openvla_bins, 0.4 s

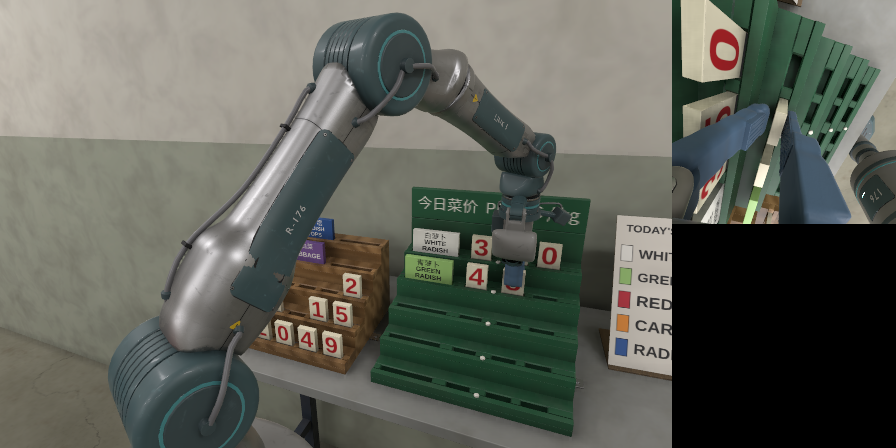R 344 106 841, 9 91 40, -43 39 -81, 20. Base. Camera 593, -6 -94 -35

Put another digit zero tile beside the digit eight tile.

103 95 119 128 128 128 56 128 128 128
